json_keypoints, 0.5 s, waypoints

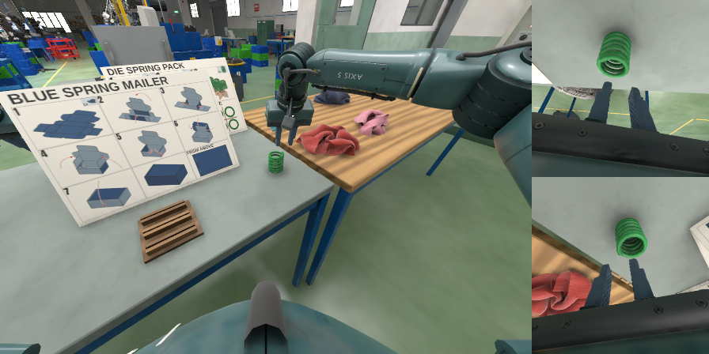R 582 -54 104, 28 3 -96, -9 100 1, 26. L 554 643 101, 46 18 -87, -34 94 1, 26. Base. Head 0 40. Camera 114 0 360, 76 0 -65, 0 -100 0
{"right": {"points": [548.4, -58.1, 218.7, 583.9, -77.2, 103.3, 579.9, -31.1, 103.7]}, "left": {"points": [498.9, 621.5, 205.3, 546.3, 664.5, 101.3, 562.0, 621.7, 100.7]}, "base": [0.0, 0.0, 0.000], "head": [0.000, 0.703]}

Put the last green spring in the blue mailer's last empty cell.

{"right": {"points": [548.3, -55.7, 176.7, 583.9, -75.2, 61.4, 579.9, -29.1, 61.7]}, "left": {"points": [497.0, 623.5, 171.4, 544.2, 666.7, 67.3, 560.1, 623.4, 66.7]}, "base": [0.2, -0.1, -0.001]}
